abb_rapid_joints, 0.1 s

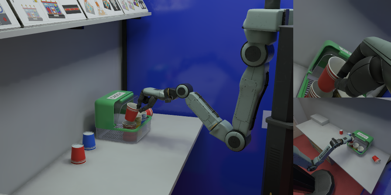R joints -16 2 127 8 -59 -2, 613 206 182, 50 27 -82, 78 26 56, 0, tips 19 47 148, 23 61 150, 8 54 76, -14 52 67. Torso joints 652. Base. Camera -826 1387 742, 74 -63 -26, -65 -76 1
MoveAbsJ [-15.8,2.5,127.2,8.4,-58.7,-1.9], vmax, fine, tool0;
g_MoveTo 0.0;
Set_thumb [19.4,46.8,148.1];
Set_index [22.5,61.2,149.9];
Set_middle [7.8,54.4,76.0];
Set_ring [-14.3,52.3,66.9];
Set_torso [651.6];
Set_base [0.0,0.0,0.0];

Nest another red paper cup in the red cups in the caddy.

MoveAbsJ [-15.9,2.7,126.6,7.8,-58.0,-1.8], vmax, fine, tool0;
Set_thumb [20.5,55.5,145.3];
Set_index [24.3,52.9,146.6];
Set_middle [7.8,54.0,76.3];
Set_ring [-14.3,52.3,66.8];
